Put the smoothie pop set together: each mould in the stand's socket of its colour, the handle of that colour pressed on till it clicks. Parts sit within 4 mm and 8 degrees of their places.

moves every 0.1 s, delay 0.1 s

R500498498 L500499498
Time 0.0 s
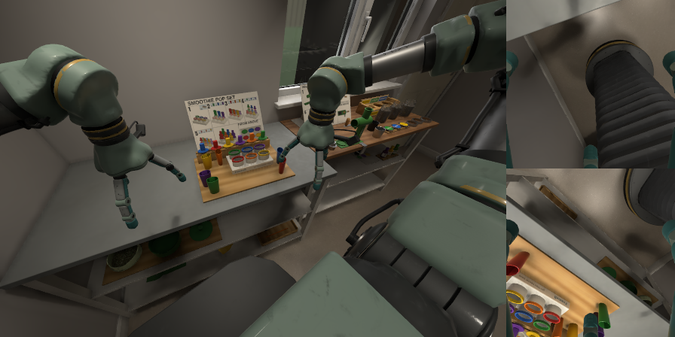C542 R543585349500600500418500442142t500418647i571541647m429541647e599500313 L438577316500600500582500558142t500582647i571459647m429459647e393527263 E465542

B502498497
B506492489
B511483479
B517474468
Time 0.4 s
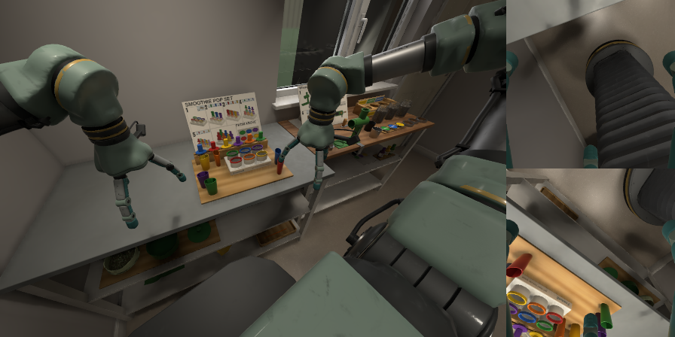C542 R543584349500600500418500442142t500418647i571541647m429541647e598500315 L439577316500600500582500558142t500582647i571459647m429459647e393527263 E465542

B523467458
B527460449
B530453441
B533448435
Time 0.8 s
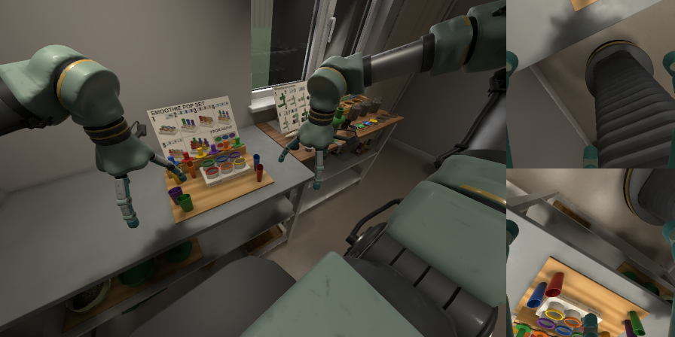C542 R543585349500600500418500442142t500418647i571541647m429541647e599500314 L439577316500600500582500558142t500582647i571459647m429459647e394527264 E465542

R503499498 B536444431
B537441428
B537440426
B537441426
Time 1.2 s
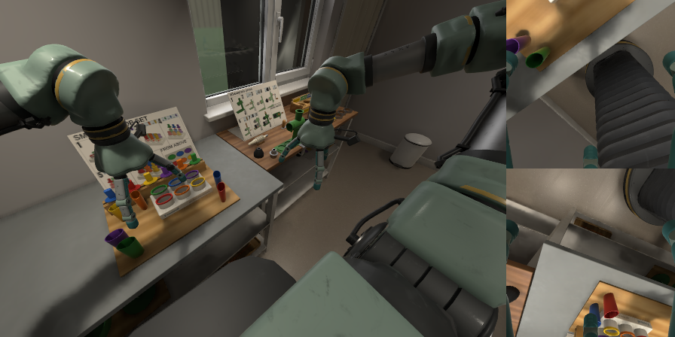C542 R543585349500600500418500442142t500418647i571541647m429541647e599500313 L439577316500600500582500558142t500582647i571459647m429459647e393527263 E465542

B536443428
B534445432
L499498496 B532450437
B529456444
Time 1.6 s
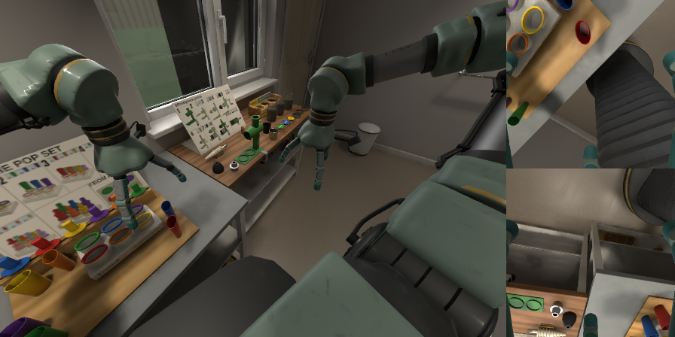C543 R543585348500600500418499442142t500418647i571541647m429541647e599500312 L439577315500600500582500558142t500582647i571459647m429459647e392527262 E465542

B525462452
B520470462
B515478472
B509487483
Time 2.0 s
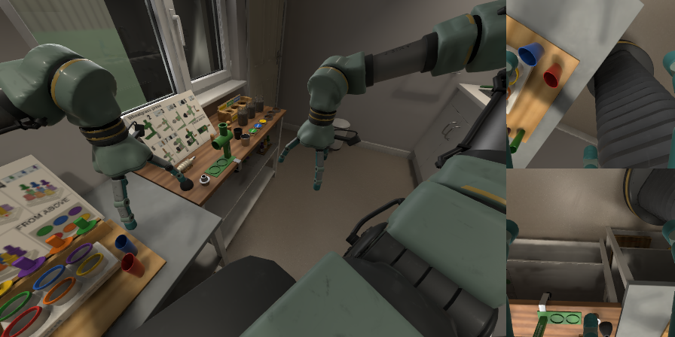C543 R542585347500600499418499442142t500418647i571541647m429541647e598500311 L438577315500600499582501558142t500582647i571459647m429459647e391527261 E465542

B504494493
hold
hold
hold
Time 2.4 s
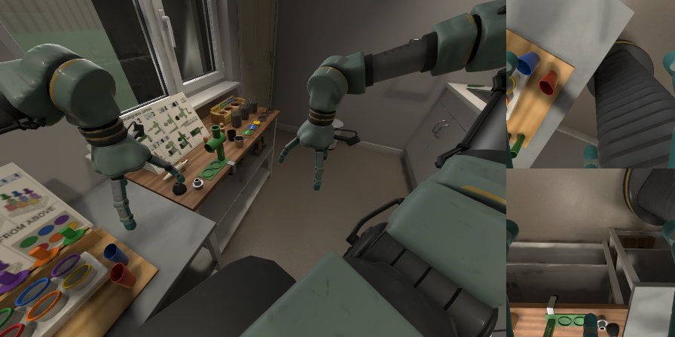C542 R542585348500600500418500442142t500418647i571541647m429541647e598500313 L438577315500600500582500558142t500582647i571459647m429459647e392527262 E465542

hold
hold
hold
hold
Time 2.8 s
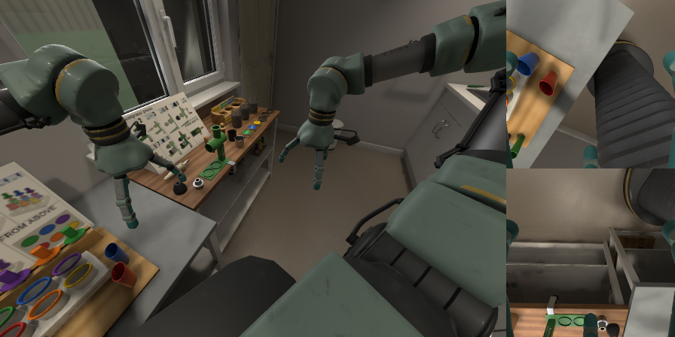C542 R543585349500600499418500442142t500418647i571541647m429541647e598500313 L438577316500600500582500557142t500582647i571459647m429459647e393527263 E465542

hold
hold
hold
hold
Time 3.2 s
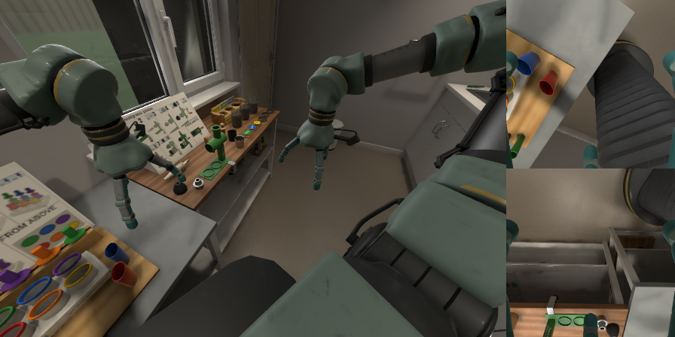C542 R543585349500600500418500442142t500418647i571541647m429541647e599500313 L438577316500600500582500558142t500582647i571459647m429459647e393527263 E465542

E502500
E517501
E543503
E576505
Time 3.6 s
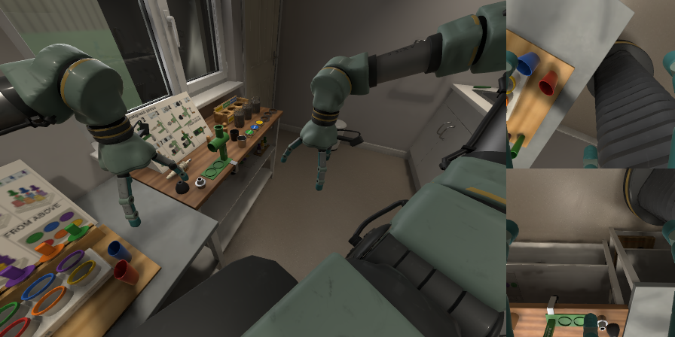C543 R547585347500600500416500445142t500418647i571541647m429541647e601500310 L441577318500600500584500555142t500582647i571459647m429459647e394527267 E467542

E607508
E633510
E650511
E657511
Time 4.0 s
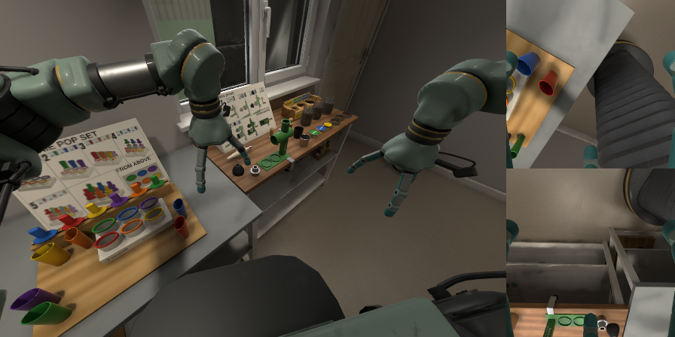C544 R593584316500600500401500487142t500418647i571541647m429541647e626500259 L486576336500600500599500513142t500582647i571459647m429459647e421526310 E493544

E652510
E637509
E613508
E581506
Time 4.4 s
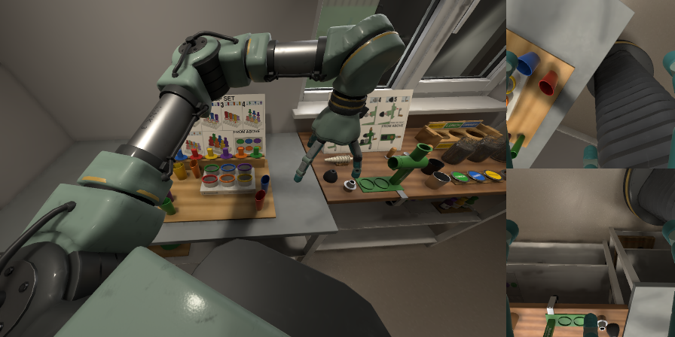C547 R627583239500600500415500553142t500418647i571541647m429541647e616499174 L556575322500600500585500447142t500582647i571459647m429459647e490525344 E532546

hold
hold
hold
hold
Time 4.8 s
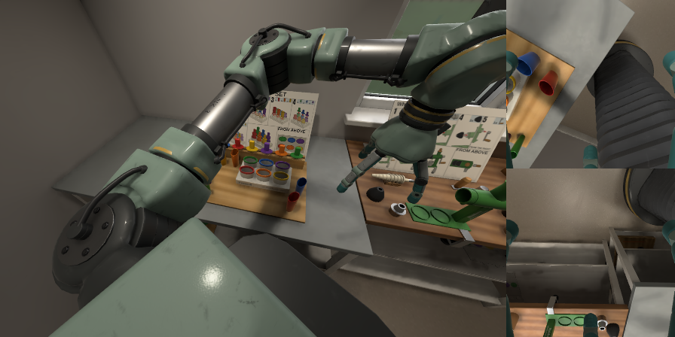C548 R627583219500600500425500566142t500418647i571541647m429541647e606499156 L570575313500600500575500434142t500582647i571459647m429459647e508525344 E541547

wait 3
L496502504500497500500t500494500i495503500m505503500
L494505507500494500500t500488500i489506500m511506500
L491508511500490500500t500489500i490506500m510506500
L490510513500489500500t500491500i491505500m509505500
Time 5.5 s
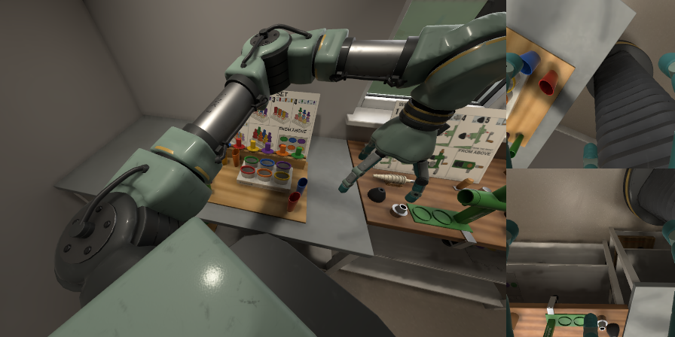C548 R627583219500600500425500566142t500418647i571541647m429541647e605499156 L570576314500600500578500437130t500573647i563464647m437464647e507527346 E541547

L489511515500488500500t500494500i490506500m510506500
L490511515500487500500t500495500i490506500m510506500
L490511514500487500500t500495500i491505500m509505500
L490511514500487500500t500493500i490506500m510506500
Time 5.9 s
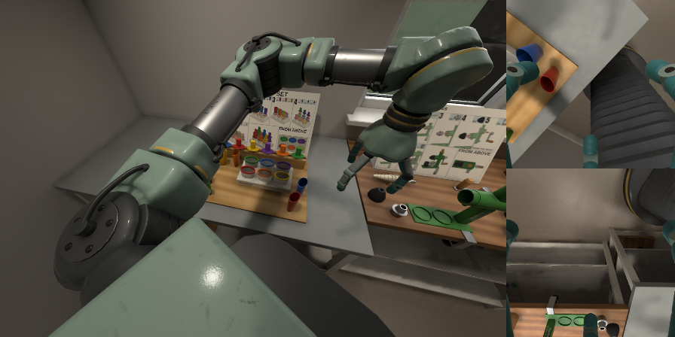C548 R627583219500600500425500566142t500418647i571541647m429541647e605499156 L567580318500600500585500447109t500565647i553470647m447470647e504529348 E541547

L489511514500488499500t500492500i490506500m510506500
L489511515500488499500t500492500i490506500m510506500
L489512515500487500500t500492500i490506500m510506500
L489511514500487500500t500491500i489506500m510506500
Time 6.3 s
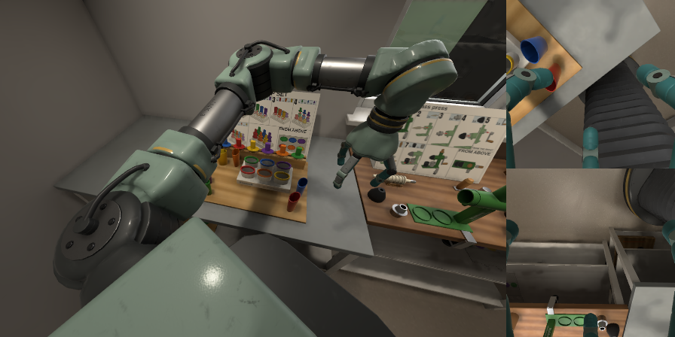C548 R627583219500600500425500566142t500418647i571541647m429541647e605499156 L564585324500600500593500462082t500555647i540477647m460477647e499534352 E541547

L490511514500487500500t500491500i490506500m510506500
L490511514501488500500t500489500i495503500m505503500
L490511515501488500500t500488500i496502500m504502500
L489511514500487500500t500488500
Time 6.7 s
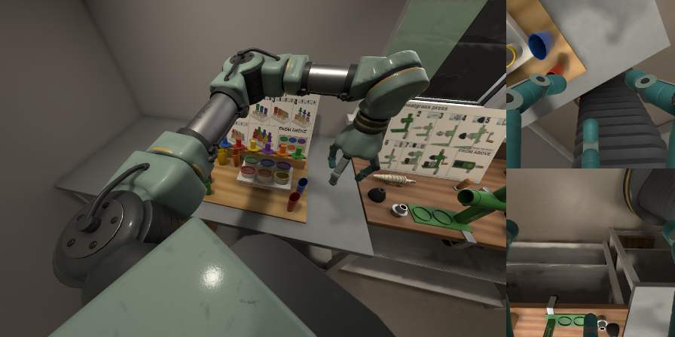C548 R627583219500600500425500566142t500418647i571541647m429541647e606499156 L561589328500600500597500476059t500543647i530483647m470483647e495537354 E541547

L489511515500487500500t500493498i488507496m512507496
L490512514500487500500t500497500i499501500m501501500
L490512515500488500500t500498500
L490512514500488500500
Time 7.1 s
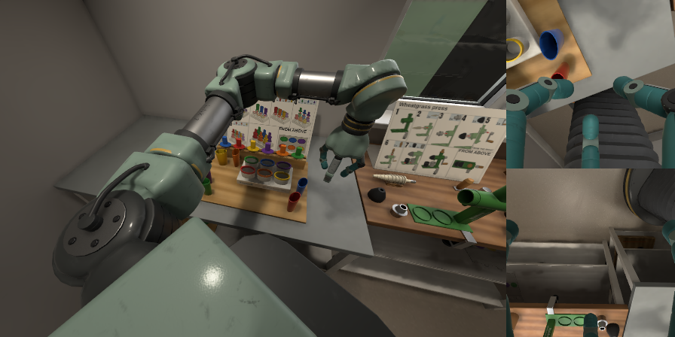C548 R627583219500600500425500566142t500418647i571541647m429541647e606499156 L558593333500600500600500491044t500534646i524486646m475486646e491540356 E541547

L490512514500488500500
L490512514500487500500i501499500
L490512513500487500500
L490512513500487500500
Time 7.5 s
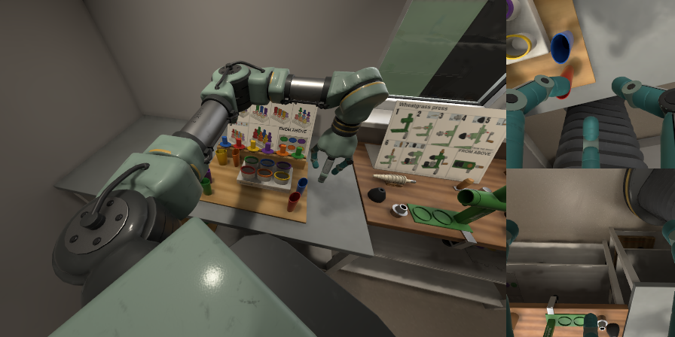C548 R627583218500600500425500566142t500418647i571541647m429541647e606499156 L555597338500600500600500504048t500532647i528484647m472484647e488543357 E541547

L490513513501487500500
L491513513501487499500
L491514512501488500500
L491515511500488500500
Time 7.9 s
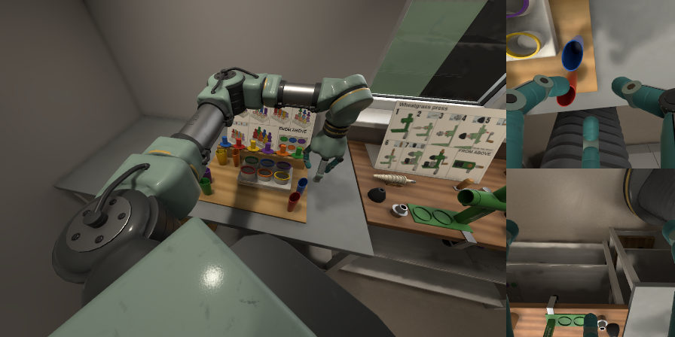C548 R627583218500600500425500566142t500418647i571541647m429541647e606499156 L552602343500600500598500521048t500532647i528484647m472484647e483548359 E541547

L492516511500488500500
Re502500503 L492517510500487500500e492518502
L493517509500487499500
L494517507500487500500
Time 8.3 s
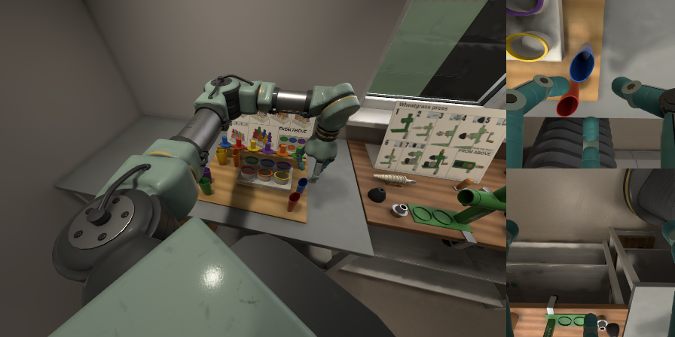C548 R627583218500600500425500566142t500418647i571541647m429541647e606499156 L550607346500600500594500533048t500532647i528484647m472484647e481551359 E541547

L495516505500489500500
L497514503500491500500
L498509501500494500500
hold
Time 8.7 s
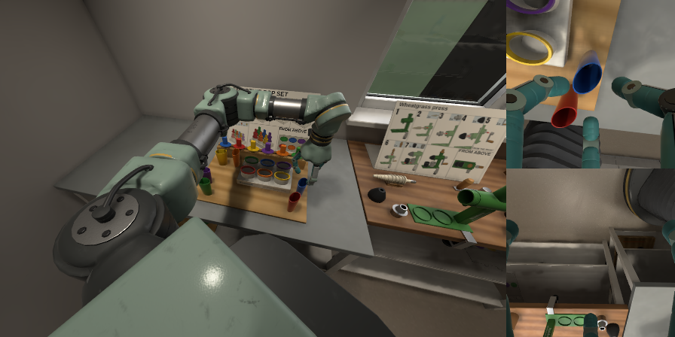C548 R627583218500600500425500566142t500418647i571541647m429541647e606499156 L549614348500600500589500546048t500532647i528484647m472484647e479557359 E541547

hold
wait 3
L498498500
L498497500
hold
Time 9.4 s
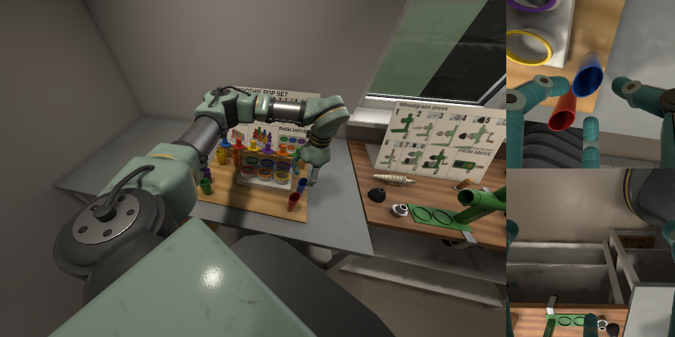C548 R627583218500600500425500566142t500418647i571541647m429541647e606499156 L549614348500600500588500548048t500532647i528484647m472484647e479557359 E541547

hold
hold
L498508500
L499517501500501499500
L498526501
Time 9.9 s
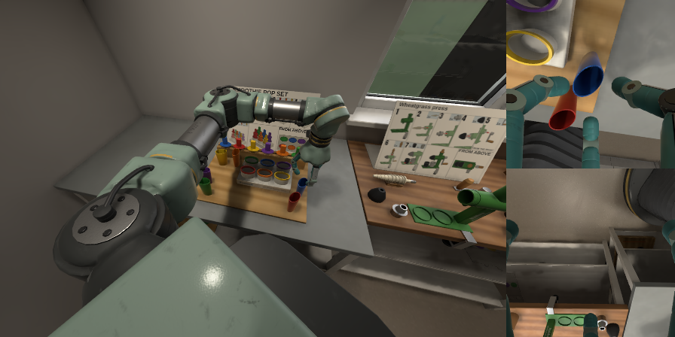C548 R627583218500600500425500566142t500418647i571541647m429541647e606499156 L549614348500600500588500548048t500532647i528484647m472484647e479557359 E541547

L499528500t500496500i496502500m504502500
L498523499t500490500i495503500m505503500
L499515499t500495500m505503500
L499507500t500495500i495503500m505503500
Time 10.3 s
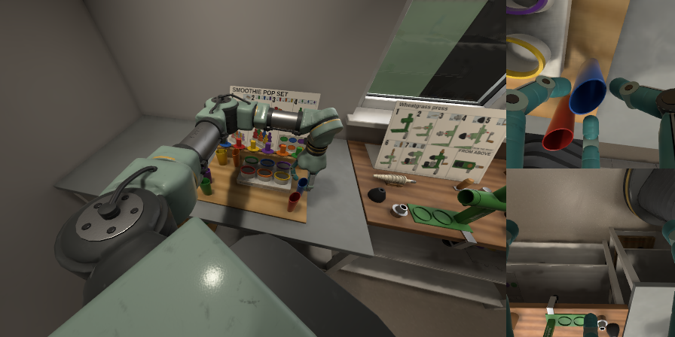C548 R627583218500600500425500566142t500418647i571541647m429541647e606499156 L549623348500600500588500547041t500528647i525485647m475486647e479563359 E541547

Lt500497500i495503500m505502500
Lt500496499i496502498m504502498
L499497500t500495498i493504497m507504497
L499487500
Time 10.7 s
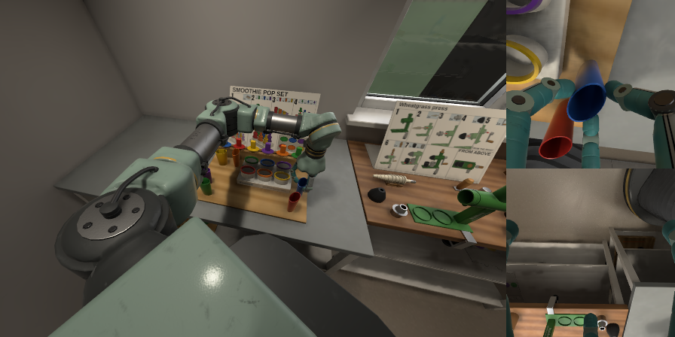C548 R627583219500600500425500566142t500418647i571541647m429541647e606499156 L549625349500600500588500547034t500523647i522487647m478488647e479564359 E541547

L499473500500501500500i493504497
L498462500500504500500m506503497
L496458501500508500500
L492461504500514500500
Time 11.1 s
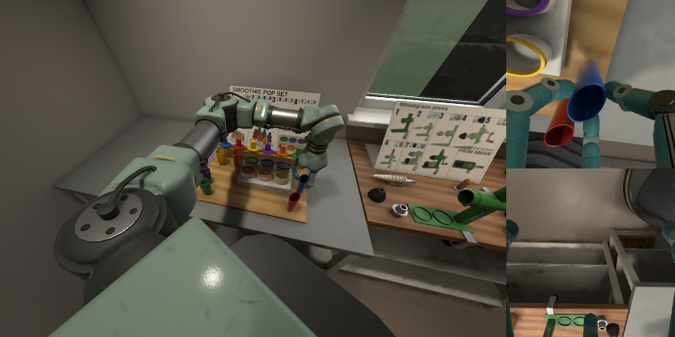C548 R627583218500600500425500566142t500418647i571541647m429541647e606499156 L548617349500600500589500545033t500523646i522487646m478488646e478557359 E541547

L488465509500519500500
L482470514500523500500
L478475518500524500500
L475480520500524500500
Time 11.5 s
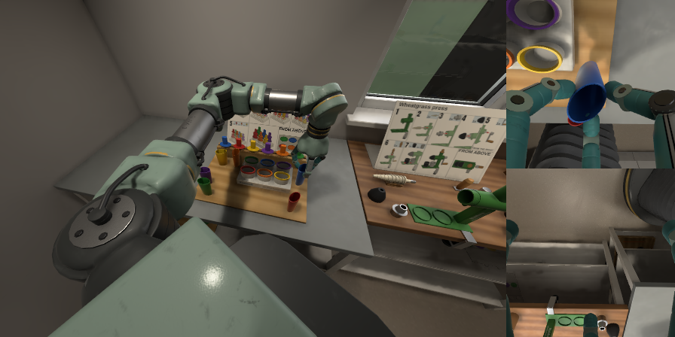C548 R627583218500600500425500566142t500418647i571541647m429541647e606499156 L546607351500600500596500528033t500523646i522487646m478488646e475551360 E541547

L473484522500524500500m506502498
L472486523500524500500
L471489524500524500500
L471491524500523500500
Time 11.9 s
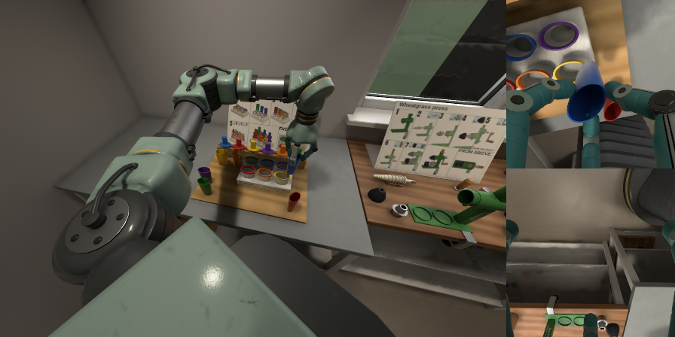C548 R627583218500600500425500566142t500418647i571541647m429541647e606499156 L537601358500600500600500500033t500523646i522487646m479488646e467545361 E541547

L471493524500523500500
L471494524500523500500
L471496524500524500500
L471500523500524500500
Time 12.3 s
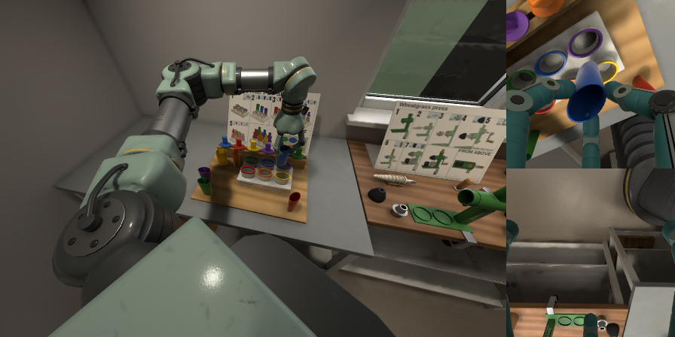C548 R627583218500600500425500566142t500418647i571541647m429541647e606499156 L527599368500600500595500470033t500523646i522487646m479488646e455541360 E541547

L472505522501524500500
L477512518501523500500
L483518513500521501500
L490515507500514501500
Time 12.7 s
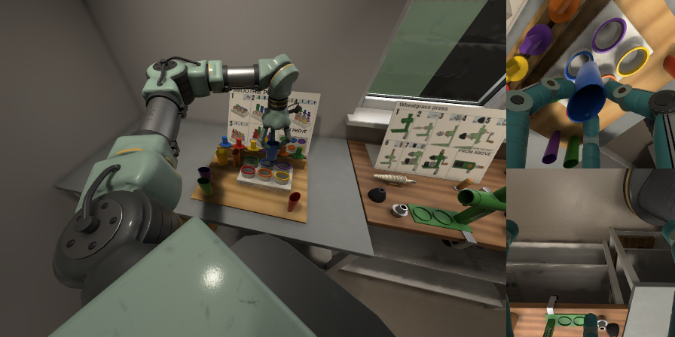C548 R627583219500600500425500566142t500418647i571541647m429541647e606499156 L518601375500600500583500445033t500523646i522487646m479488646e449542359 E541547

hold
Lm506501498
hold
hold
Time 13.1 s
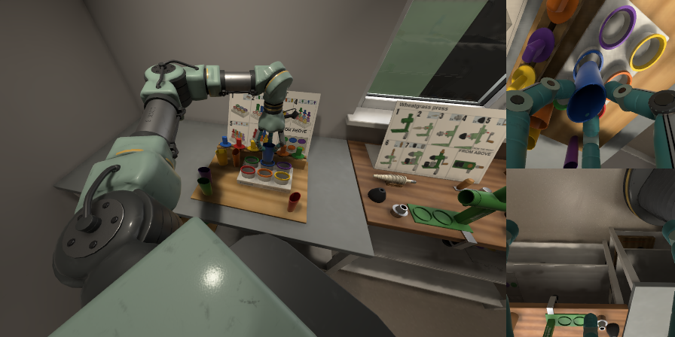C548 R627583219500600500425500566142t500418647i571541647m429541647e606499156 L517604376500600500578500438033t500523646i522487646m479488646e448543359 E541547

L499499499500500499500
L499500500500501499500
L498506499501504500500
L498512499502507500500
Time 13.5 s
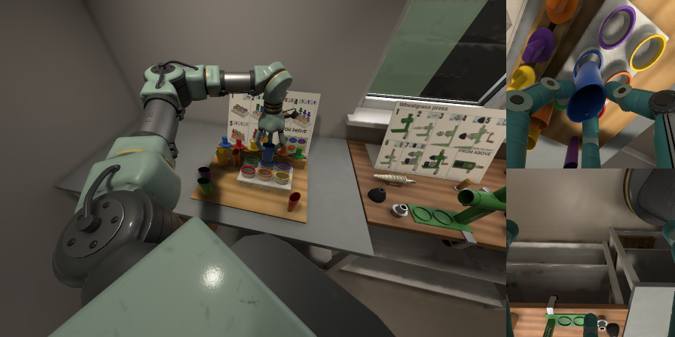C548 R627583219500600500425500566142t500418647i571541647m429541647e606499156 L517605376500600500578500437033t500523646i522487646m479488646e448543359 E541547

L498521498
L498525499501504500500
L498525499
L499521500
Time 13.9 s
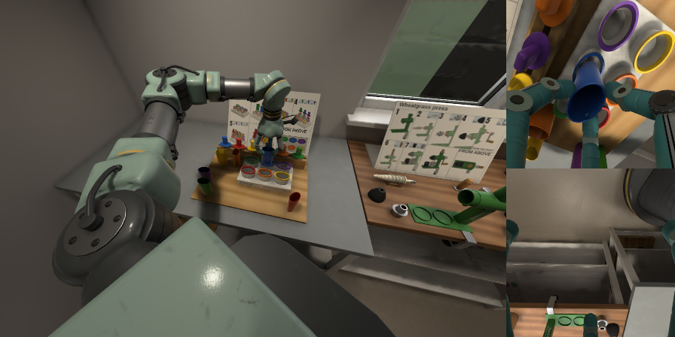C548 R627583219500600500425500566142t500418647i571541647m429541647e606499156 L516612376500600502574501432033t500523646i522487646m479488646e448547360 E541547

L499515500
L499510499
L499505499
hold
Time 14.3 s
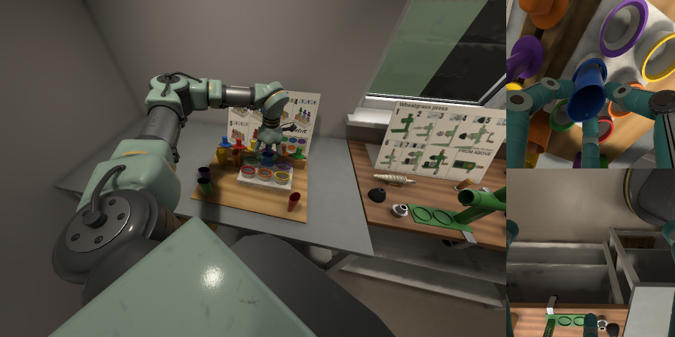C548 R627583218500600500425500566142t500418647i571541647m429541647e606499156 L516617376500600502573501432033t500523646i522487646m479488646e448549360 E541547

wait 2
L499500499t500497499i494502498m504502499
L499499499t500499500i498501500m501501500
L499498499t500501500i501500500m499500500
L499496499t500502500i502499500m498499500
L498487499t500504500i503498500m497498500
